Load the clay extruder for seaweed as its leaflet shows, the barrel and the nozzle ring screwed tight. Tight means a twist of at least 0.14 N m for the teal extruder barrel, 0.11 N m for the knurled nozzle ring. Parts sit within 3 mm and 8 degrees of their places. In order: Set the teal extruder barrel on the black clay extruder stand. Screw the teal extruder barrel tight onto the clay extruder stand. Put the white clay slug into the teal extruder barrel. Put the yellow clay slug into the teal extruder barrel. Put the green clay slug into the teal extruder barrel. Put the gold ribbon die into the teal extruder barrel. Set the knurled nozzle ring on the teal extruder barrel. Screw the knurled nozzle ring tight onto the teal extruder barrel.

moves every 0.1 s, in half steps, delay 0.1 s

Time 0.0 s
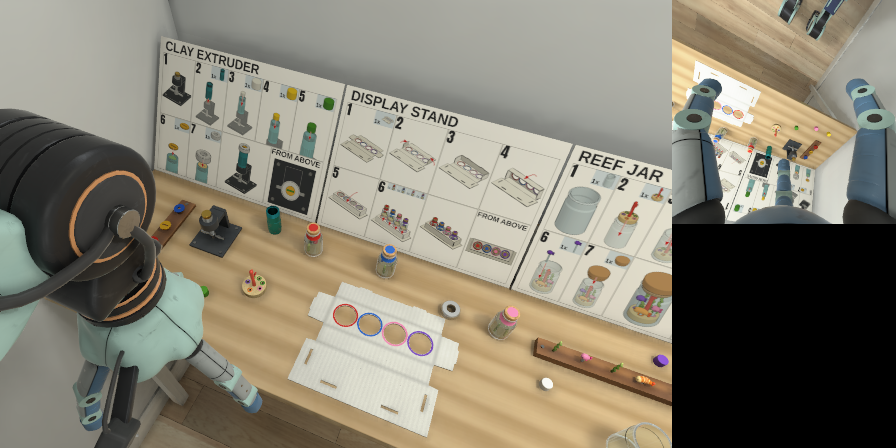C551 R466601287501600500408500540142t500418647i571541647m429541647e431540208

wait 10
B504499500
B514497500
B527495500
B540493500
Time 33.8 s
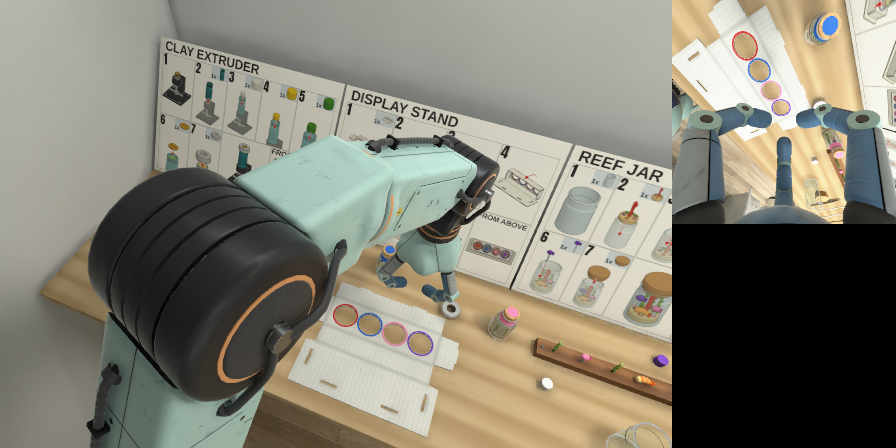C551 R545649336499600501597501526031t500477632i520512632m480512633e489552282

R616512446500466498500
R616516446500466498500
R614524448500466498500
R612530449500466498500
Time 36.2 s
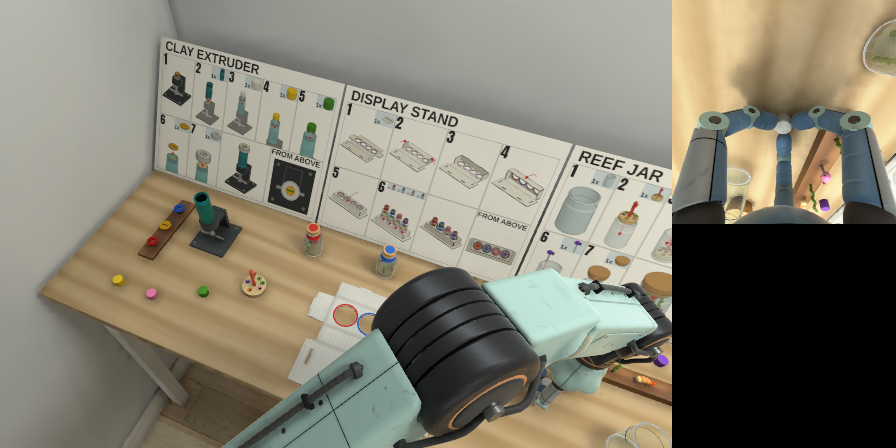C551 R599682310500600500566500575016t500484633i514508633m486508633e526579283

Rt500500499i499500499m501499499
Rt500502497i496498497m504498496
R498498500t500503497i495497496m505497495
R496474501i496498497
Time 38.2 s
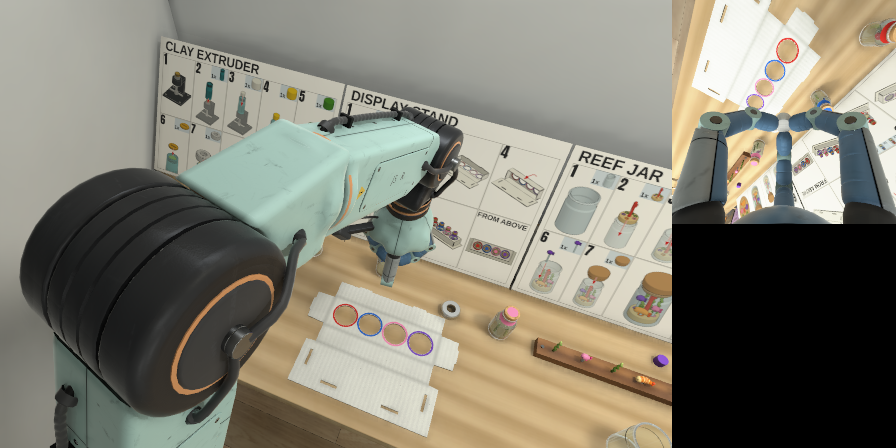C551 R522641347501600500525500597013t500485632i513507632m488507632e476547279

R381474558500480502500
R382474556500480502500
R379476559500480502500
R381482558500480502500
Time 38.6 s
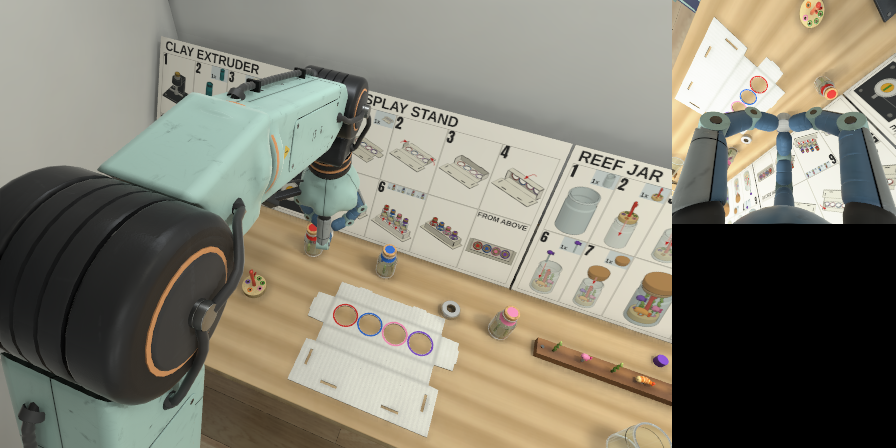C551 R499636358501600500512500599013t500485632i513507632m488507632e472547280

R379488559500480502500
R379494561500482502500
R379500561500482502500i494495495
R379510559500480502500
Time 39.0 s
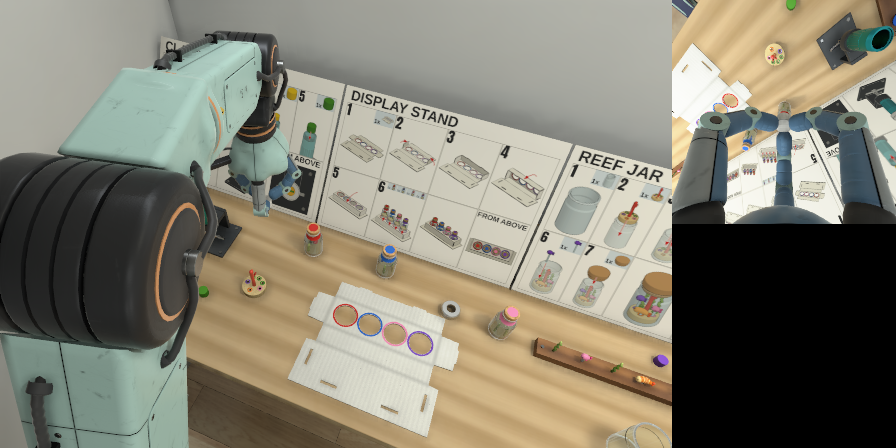C551 R470632372501600500496500600013t500485632i513507632m488507632e466550289

R380522556500482502500
R398540550500484502500
R420552539502488502500
R457548522502494502500
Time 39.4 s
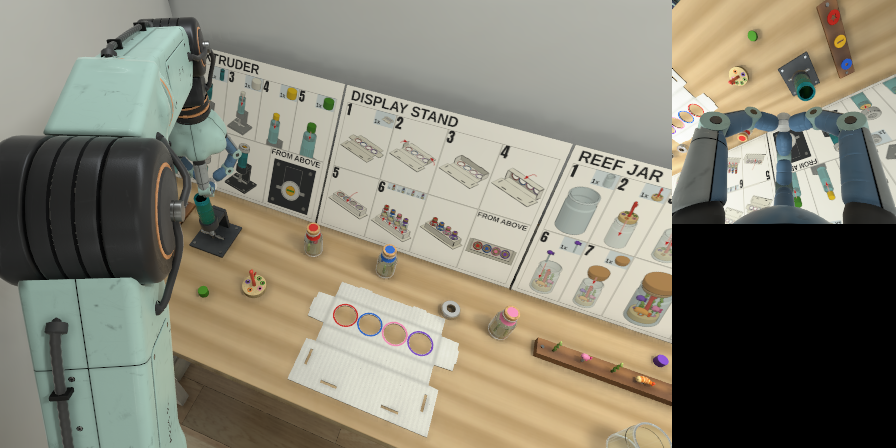C551 R447638383501600499483501599013t500484632i513507632m488507632e459557301

R483538508
R498522502t500504498i495495496m504496497
Rt500503498i496496497m503497498
R500502500
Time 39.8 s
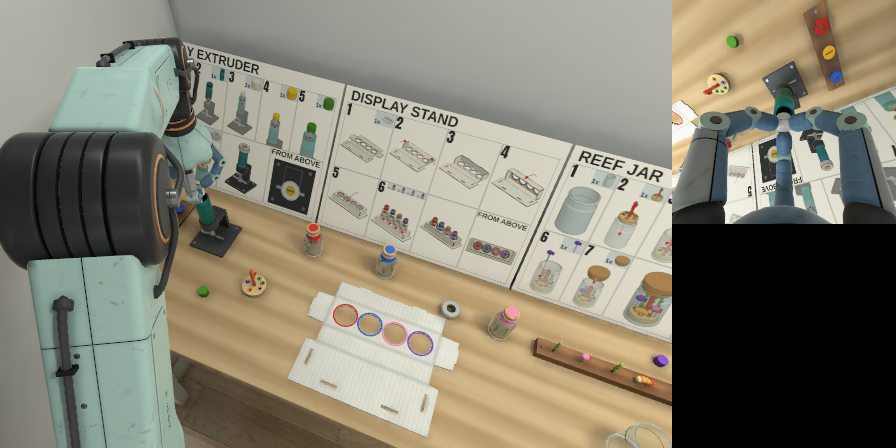C551 R443645385501600500482500598013t500484632i513507632m488507632e458559303

hold
hold
R500510502
R503518504
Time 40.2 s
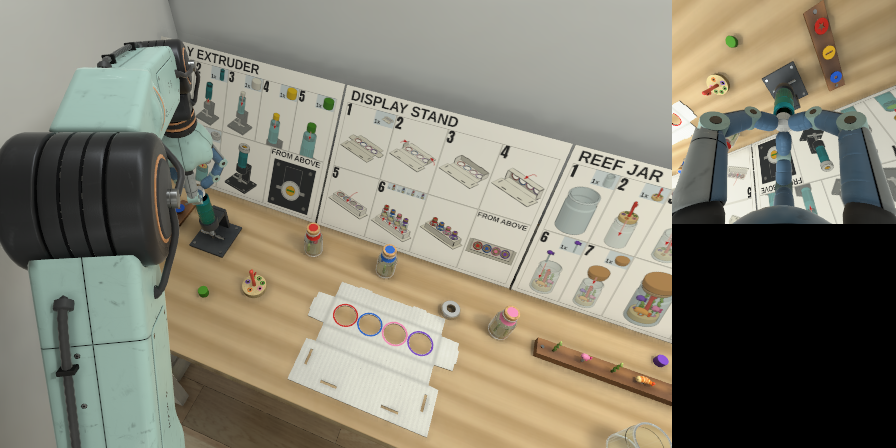C551 R443646385500600500482500598013t500484632i513506632m488507632e458559303

R503518504
R500512502i497497498m502498499
R500510500t500501500i499499500m501500500
R500510502t500499500i501501500m499501500
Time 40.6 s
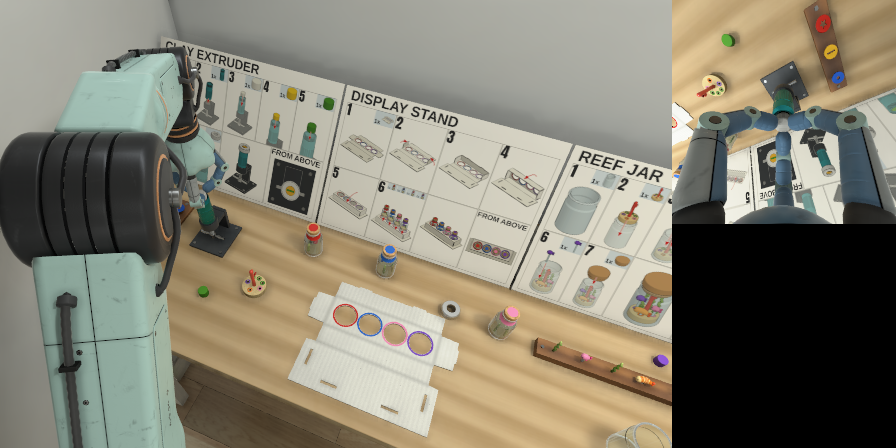C551 R443649385500600500482500598014t500483633i514505632m488506632e458560304

Rt500497500i502503500m497502500
Rt500495500i504504500m494503501
Rt500493500i506505500m493504501
Rt500495499
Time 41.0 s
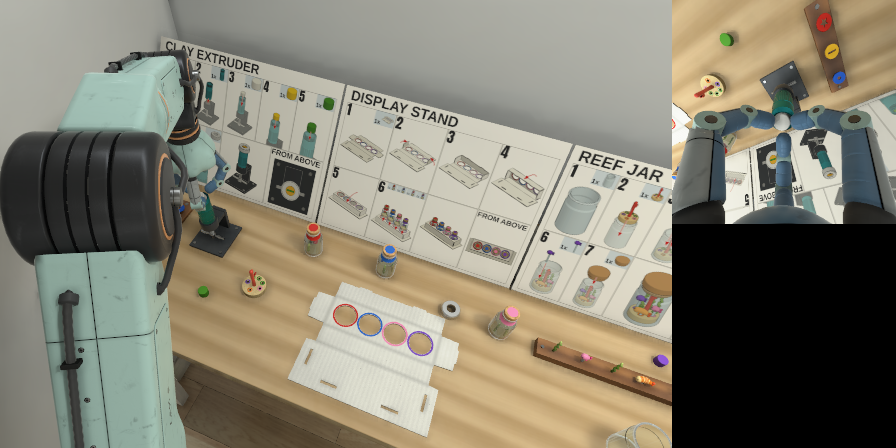C551 R443650386500600500482500598025t500478633i517509632m483509632e458560305

Rt500499499m497502500
Rt500501500
Rm499501500
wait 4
R500500498506492497500
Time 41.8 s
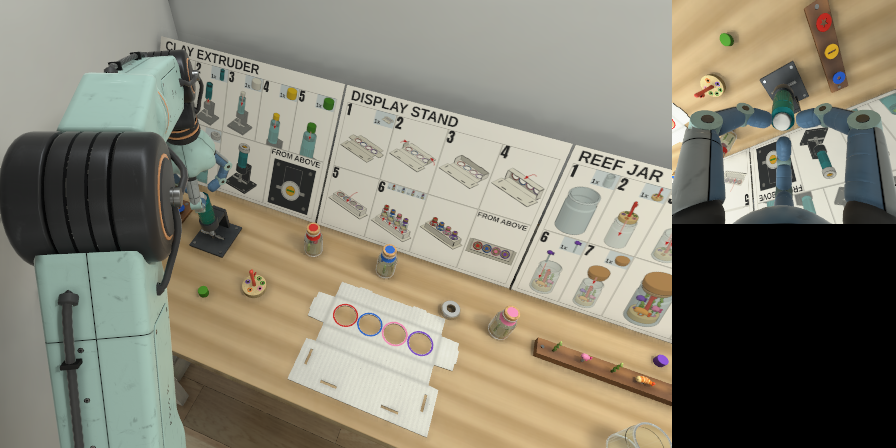C551 R443650386500600500482500598030t500477633i520511632m480511633e458560305

R497500496513484494500
R497498494517480490500
R497496494518480487500
R497498494518478487500t500503499i497499499m503498498
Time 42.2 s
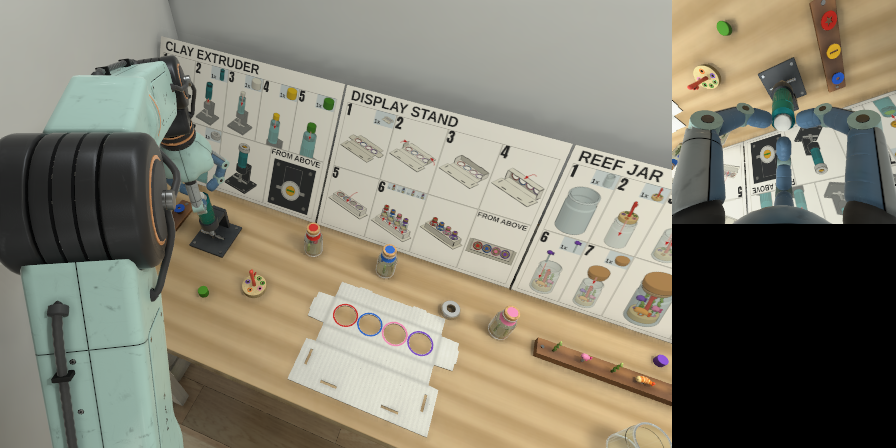C551 R443649385506599510470492595031t500477633i520511632m480511633e457556299

R497498494518478485500t500502500i498499501m502499500
R497498496518480483500t500502499i498499499m503499499
R497498496518480483500t500499500i500500501m499500500
R497498496514482486500t500500501m500500501
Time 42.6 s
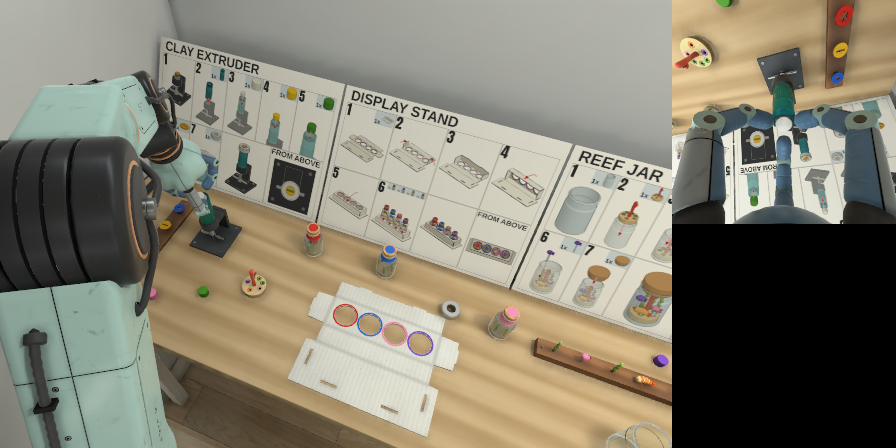C551 R443649385514596526454484587026t500479632i518511632m482510632e457552293

R497498496511488490500t500500501i500500501
R498498498505492493500
R500500498502498498500
hold
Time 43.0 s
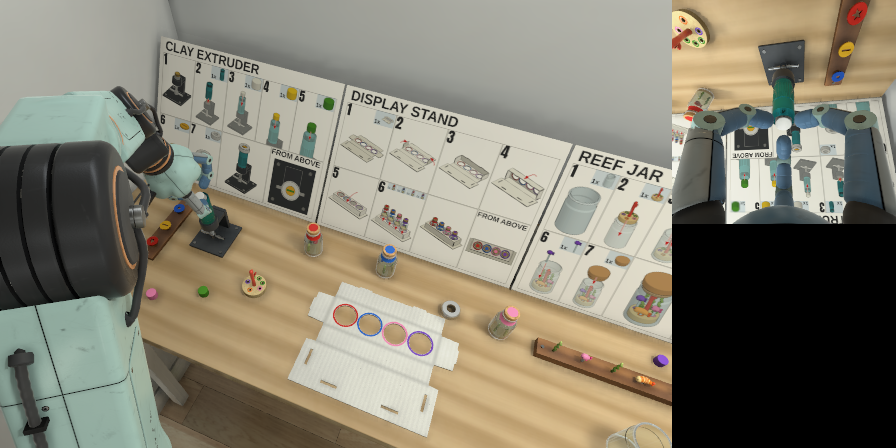C551 R442648384518593533445481582026t500479633i519511633m482510633e457551291

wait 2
Rt500502499i498499499m502499499
R500502502t500504498i495497497m505497497
Rt500501499i498499499m502499499
R502502500t500502499i497498498m503498498
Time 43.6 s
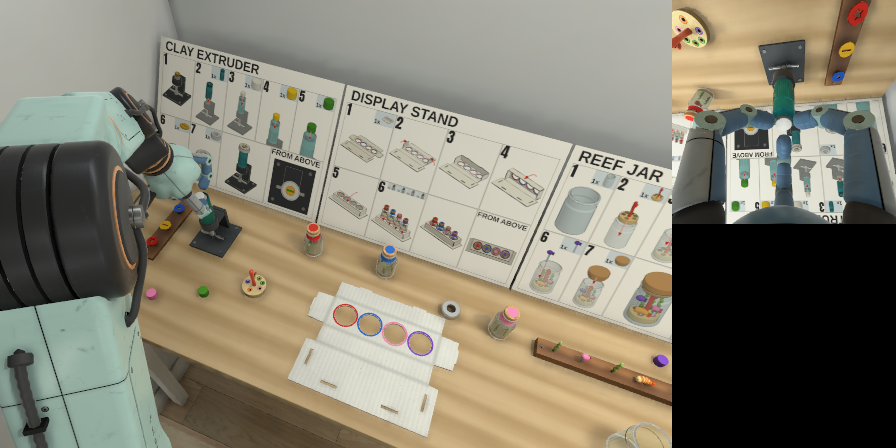C551 R443649385518593533446481582020t500481632i516509631m485509631e457551291

R502502500t500499501i500500501m500500501
Rt500502499i498499499m502499499
R500502502t500499501i502501502m499501502
Rt500501500i498499500m502499500
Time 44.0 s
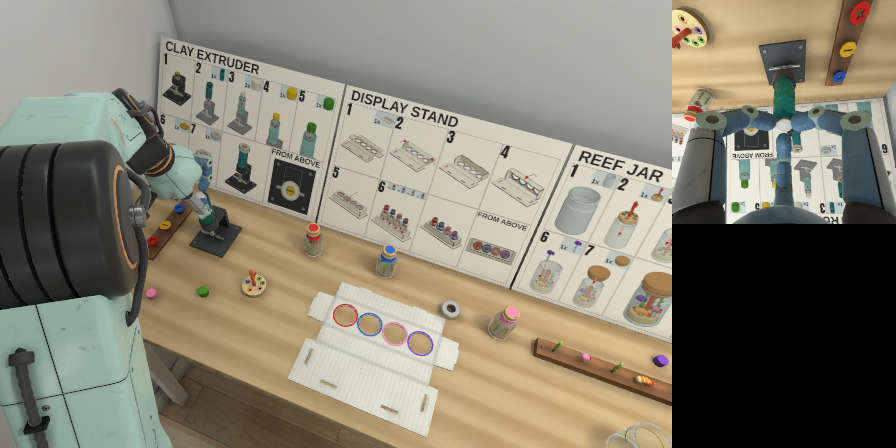C551 R443649385518593533446481582018t500482631i515508631m486508631e457551291

R500502500t500500501i501501501m499501501
Ri500500501
hold
R500502500
hold
hold
Ri501501501
Ri502501501
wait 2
Rt500505500i497498501m504498500
R500500500
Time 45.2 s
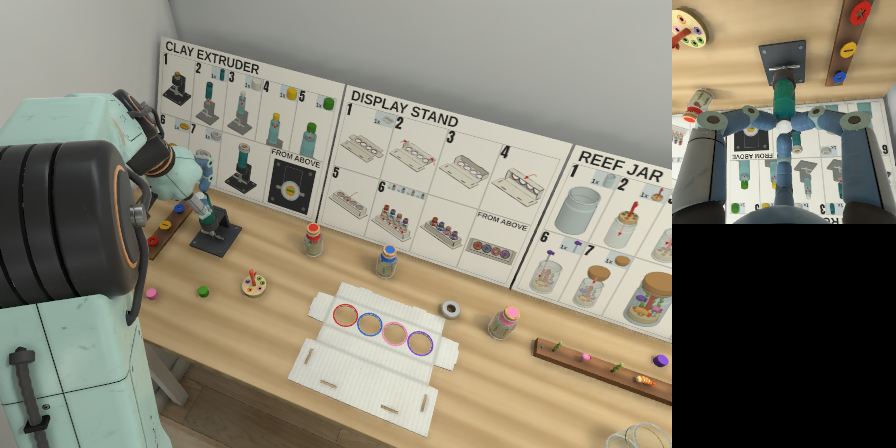C551 R443649385518593533446481582019t500482632i515509632m485509632e457551291

Rt500500501m504497500
Rt500499499i496497500m499500500
R500502502i495496500
Ri495497499
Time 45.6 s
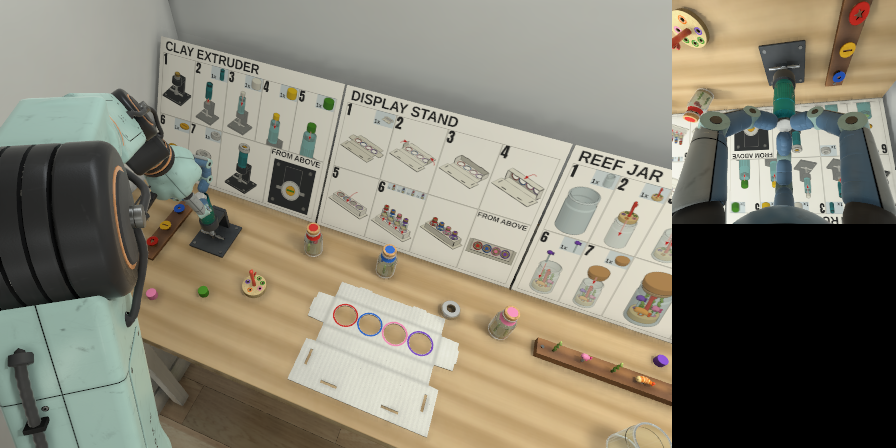C551 R443649385518593533446481582016t500483633i513508633m487508633e457551291

Ri494497499
Ri494497499
Ri494497499
Rt500502499i497498498m502499499
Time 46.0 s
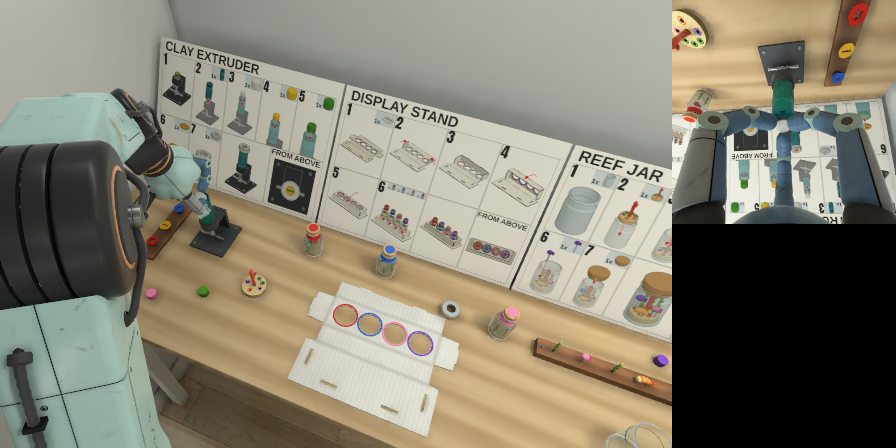C551 R442649385517593533446481582015t500483633i511506634m486508633e457551291

Rt500504498i495497495m505497497
hold
Rt500503498i494496495
Rt500504498i493496496m506497496
